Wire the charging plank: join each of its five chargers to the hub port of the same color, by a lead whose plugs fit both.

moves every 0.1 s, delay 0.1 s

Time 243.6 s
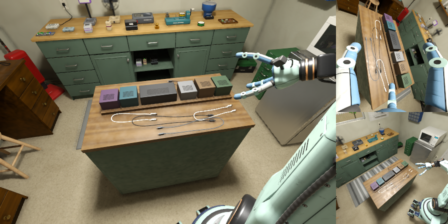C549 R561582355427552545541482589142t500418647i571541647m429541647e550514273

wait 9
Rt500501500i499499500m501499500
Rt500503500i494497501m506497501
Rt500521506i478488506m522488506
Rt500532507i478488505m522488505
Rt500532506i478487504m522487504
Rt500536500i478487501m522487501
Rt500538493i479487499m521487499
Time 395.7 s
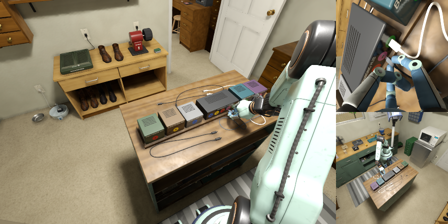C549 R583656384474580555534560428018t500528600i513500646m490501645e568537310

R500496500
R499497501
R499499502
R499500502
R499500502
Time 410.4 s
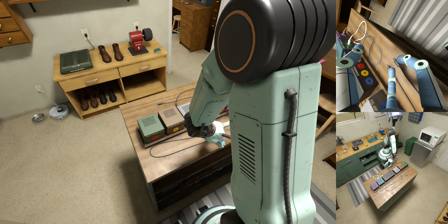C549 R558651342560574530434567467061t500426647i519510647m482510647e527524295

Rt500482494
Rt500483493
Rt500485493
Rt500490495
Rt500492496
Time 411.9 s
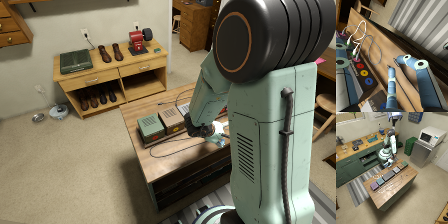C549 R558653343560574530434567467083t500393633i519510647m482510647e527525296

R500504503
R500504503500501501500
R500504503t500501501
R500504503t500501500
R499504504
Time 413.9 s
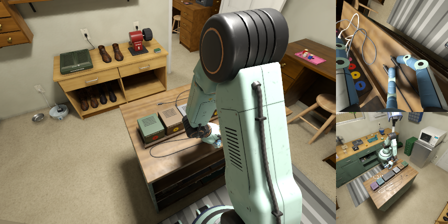C549 R557662348560575529433567467083t500393633i519510647m482510647e525533307

R501504501t500501500
R501504501t500499499
R501504500t500498499
R501504500
R501504500
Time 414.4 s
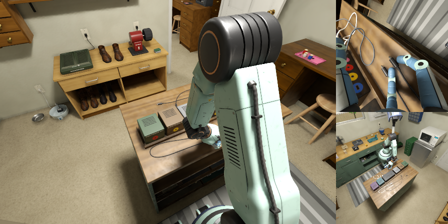C549 R558665348560575529433567467082t500393633i518510647m482509647e524534309

R500500500t500501501i500501500m500503500
Ri500504501m499505501
Rm499507501
R500500500t500501500i500502500m498507501
Ri500502501m498507502
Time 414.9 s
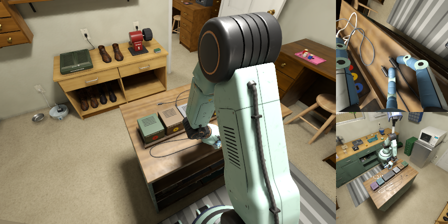C549 R558665348560575529433567467082t500394633i518511647m482510646e524534309

Ri501501501
Rt500499499m497506503
R499502500t500498499i501500500
R499503500i502500500m496505503
R500503500
hold
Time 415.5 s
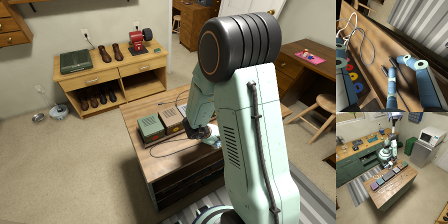C549 R558665348560575529433567468082t500393632i518510647m483510647e524534309

R501502500500500500500
hold
hold
Rt500501501i491496501m510495500
Ri485492495m516491494
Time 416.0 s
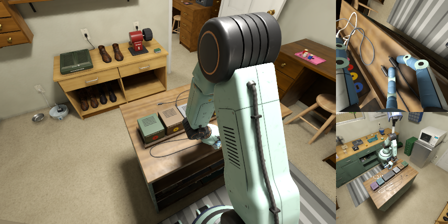C549 R558665348560575530433567468082t500393632i519510647m483509647e524534309

Rm514492494
Rt500502501m510495494
Ri492499496m509498496
Rt500500499i492501497m510499497
Rt500498499m510498496
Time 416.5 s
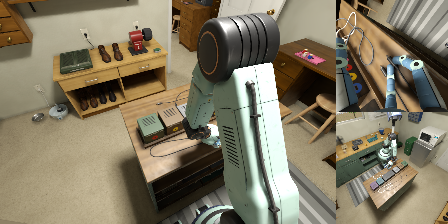C549 R558665348560575529433567468069t500396634i513504645m490503645e524535309

Ri492500497m511497496
hold
Rt500502501
hold
hold
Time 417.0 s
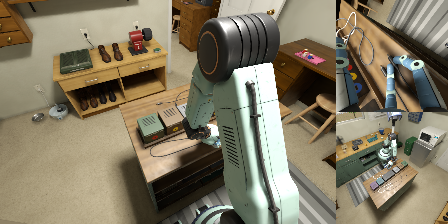C549 R558665348560575529433567468070t500395634i513505646m491502646e524535309

Rt500498499i481492489m513496491
Ri481492488m514495490
Rt500499499i481493489m514496491
Rt500502501i484497491m515499493
Rt500501500i484499492m515501493
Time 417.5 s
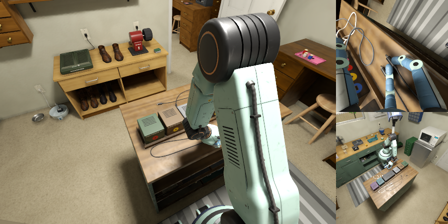C549 R558665348560575529433567468069t500394633i512500644m490498644e524535309

hold
Rt500499499m515500493
hold
hold
Ri482495488m516498490
Ri481494488m517497490
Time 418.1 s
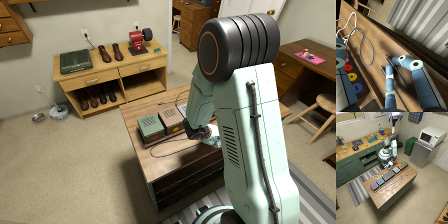C549 R558665348560575529433567468069t500394633i511501644m490499644e524535309

Ri481495488
Rm517499491
hold
Ri482497490
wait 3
R501486502499497502500
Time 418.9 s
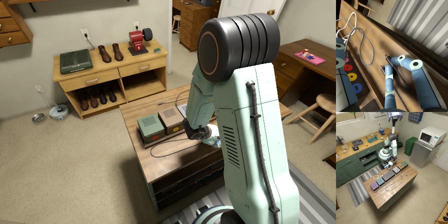C549 R558665348560575529433567468069t500394633i511499643m490497644e524535309

R503474504497493505500
R506476505494490506500
R506485506491488506500
R506491508491486507500
R506493508492485506500
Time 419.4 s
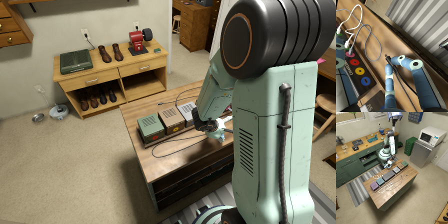C549 R559656351549582530434558452069t500394633i511499643m490497644e531525299

R506494506493484505500
R505495506494483505500
R505496507496483505500
R506496507497482504500
R506496506498482503500
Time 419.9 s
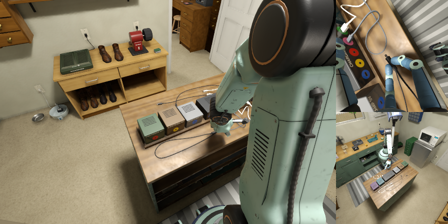C549 R562653354531589532447545428069t500394633i511499643m490497644e538522293

R506497506499482503500
R505497506500482502500
R505497506501482502500
R504498504501485501500
R503498504502489500500
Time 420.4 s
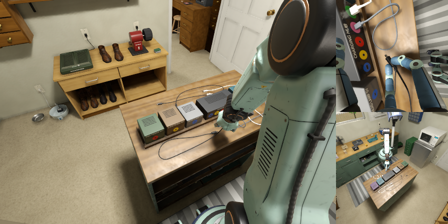C549 R565652358515591539474542413069t500394633i511499643m490497644e543520291

R503499504503491500500
R503500504503490499500e505501501
R504500502504486499500
R506496508505483498500
R505503508505483496500
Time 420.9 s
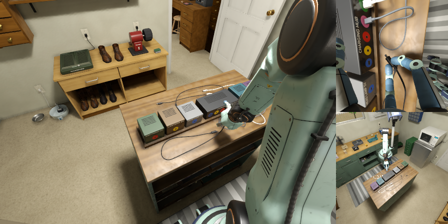C549 R566650361506589546494546412069t500394633i511499643m490497644e546520292

R505500506507483496500
R505499506507483496500
R504501507507484495500
R503503508507484494500
R502506508507484493500
